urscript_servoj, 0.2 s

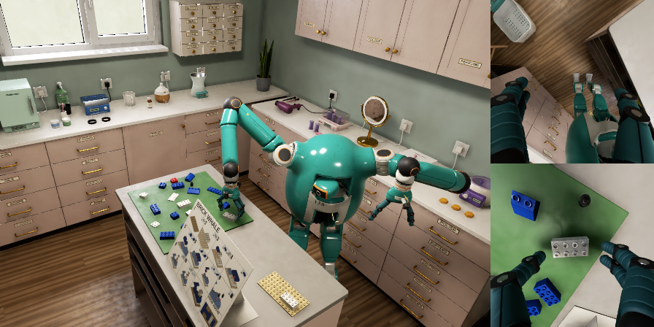R joints 48 140 -78 141 103 -41 -54, 171 -462 54, 0 2 -100, 40 92 2, 84, tips 0 -50 145, 12 51 147, -12 51 147. L joints 99 66 -50 111 -70 110 -18, 399 184 266, 0 -1 -100, 0 -100 1, 126, tips 0 75 145, 12 -74 147, -12 -74 147. Torso joints 468. Base. Camera 1511 -339 1105, -86 -4 -50, -8 100 5
servoj([0.8430, 2.4362, -1.3667, 2.4568, 1.7917, -0.7118, -0.9487]) # right
rq_move(86) # right
set_thumb([0.000, -0.050, 0.145]) # right
set_index([0.012, 0.051, 0.147]) # right
set_middle([-0.012, 0.051, 0.147]) # right
servoj([1.7211, 1.1551, -0.8719, 1.9322, -1.2297, 1.9137, -0.3165]) # left
rq_move(0) # left
set_thumb([0.000, 0.075, 0.145]) # left
set_index([0.012, -0.074, 0.147]) # left
set_middle([-0.012, -0.074, 0.147]) # left
set_torso([0.468])
set_base([0.000, 0.000, 0.0000])

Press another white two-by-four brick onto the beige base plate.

servoj([0.8068, 2.3890, -1.3834, 2.4537, 1.7093, -0.6655, -0.8834]) # right
rq_move(128) # right
set_thumb([0.000, -0.039, 0.145]) # right
set_index([0.012, 0.039, 0.147]) # right
set_middle([-0.012, 0.039, 0.147]) # right
servoj([1.7201, 1.1577, -0.8707, 1.9347, -1.2285, 1.9131, -0.3164]) # left
set_base([0.000, 0.000, -0.0001])
